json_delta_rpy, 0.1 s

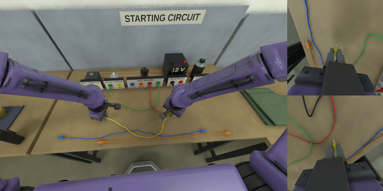R 388 -176 956, 15 1 -99, -67 -73 -11, 13. L 396 184 956, 5 9 -99, 96 -28 2, 13. Base. Head -5 53. Camera 123 -7 1487, 60 -5 -80, -9 -100 0

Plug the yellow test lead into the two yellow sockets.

{"right": {"position": {"x": 15.4, "y": 23.9, "z": 0.3}, "rotation": {"roll": 1.7, "pitch": -1.2, "yaw": 2.7}, "grip": 0.00}, "left": {"position": {"x": 14.6, "y": 7.4, "z": 0.6}, "rotation": {"roll": -0.1, "pitch": -0.2, "yaw": -5.1}, "grip": 0.00}}
